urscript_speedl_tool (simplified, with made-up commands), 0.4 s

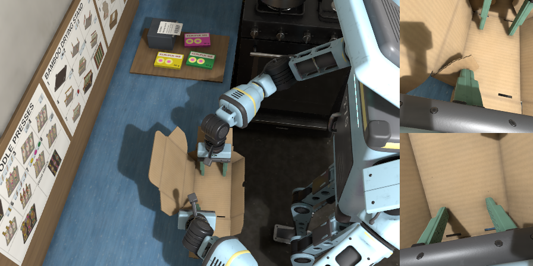R 31 1231 661, -2 97 -26, -100 0 5, 65. L -29 1200 512, -4 71 71, 100 9 -3, 0. Base. Camera 2048, -1 83 56, 100 1 0

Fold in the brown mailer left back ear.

right: speedl(in_tool([0.000, 0.000, 0.000, 0.00, 0.00, 0.00]), a=5)
right: rq_move(103)
left: speedl(in_tool([0.008, -0.017, 0.042, 0.04, 0.00, 0.01]), a=5)
left: rq_move(255)
set_base([0.000, 0.000, 0.000])
